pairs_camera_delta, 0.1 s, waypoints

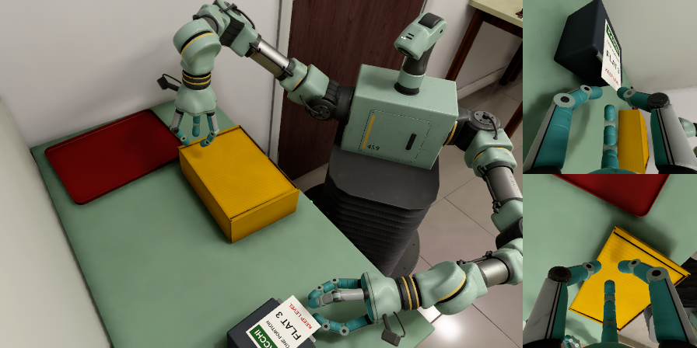R -159 -88 925, -14 72 68, 83 -29 47, 30, tips 0 -23 147, 19 11 146, -20 11 146. L 106 249 728, -97 19 15, -22 -50 -84, 26, tips 0 21 147, 19 -11 147, -18 -10 147. Base. Camera 768, 4 -69 -73

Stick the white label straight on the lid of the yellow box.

R: position x=+0 y=+0 z=+0 rotation rx=-0.1 ry=+0.8 rz=+0.2 grip=+1 thumb thumb_x=+0 thumb_y=+0 thumb_z=+0 index index_x=+0 index_y=+0 index_z=+0 middle middle_x=+0 middle_y=+0 middle_z=+0 | L: position x=-20 y=+9 z=-10 rotation rx=+0.4 ry=-0.4 rz=-0.1 grip=-1 index index_x=-1 index_y=+0 index_z=+0 middle middle_x=+0 middle_y=-1 middle_z=+0 | base forward=+0 left=+0 turn_left=+0.0
